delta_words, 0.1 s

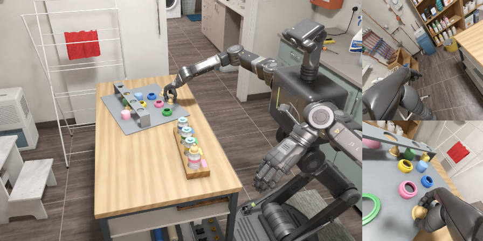R -82 922 1614, 0 100 0, -83 0 55, 30, tips 15 23 125, 24 68 126, 6 68 126, -10 40 66, -21 39 60. L 256 633 636, 0 100 0, 89 0 45, 96, tips 15 12 123, 21 -106 124, 4 -106 125, -13 -107 122, -28 -104 102. Base. Camera 950, -1 55 83, 100 2 0

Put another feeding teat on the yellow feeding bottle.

R down 1 tipaway 0 close 17t501512497i499496499m500495498r500500497l500500497 L right 0 tipaway 0 B500500500
